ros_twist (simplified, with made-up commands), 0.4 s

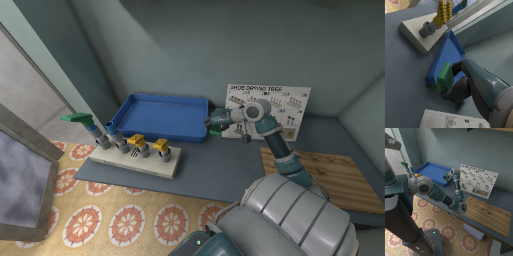R 395 -398 991, 31 -19 -93, 74 66 11, 41, tips 15 17 124, 23 74 125, 6 74 125, -10 42 56, -22 42 50. Base. Head -37 48. Camera 113 -53 1476, 53 -40 -75, -60 -80 0

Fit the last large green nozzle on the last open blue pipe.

twist: {linear: {x: 0.161, y: 0.179, z: 0.066}, angular: {x: 0.02, y: 0.05, z: -0.02}}
gripper: {position: 0.027}
thumb: {thumb_x: 0.000, thumb_y: 0.000, thumb_z: 0.000}
index: {index_x: 0.000, index_y: 0.000, index_z: 0.000}
middle: {middle_x: 0.000, middle_y: 0.000, middle_z: 0.000}
ring: {ring_x: 0.000, ring_y: 0.000, ring_z: 0.000}
little: {little_x: 0.000, little_y: 0.000, little_z: 0.000}
cmd_vel: {linear: {x: 0.000, y: 0.000}, angular: {z: 0.000}}
head: {pan: 0.00, tilt: 0.00}
